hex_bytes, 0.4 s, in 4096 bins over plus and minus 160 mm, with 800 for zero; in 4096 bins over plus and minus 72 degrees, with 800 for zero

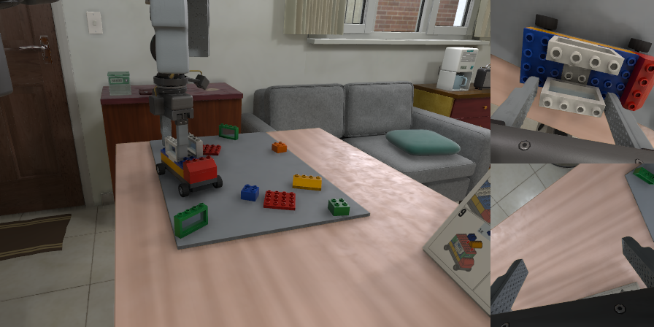R -47 22 303, 0 100 0, 2 0 100, 110. L -151 261 729, 0 100 0, 56 0 -83, 76. Base. Camera 1184, 1 38 92, 100 -2 0

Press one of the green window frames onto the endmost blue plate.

8008008008008008000007FF80F749800800800502800800800
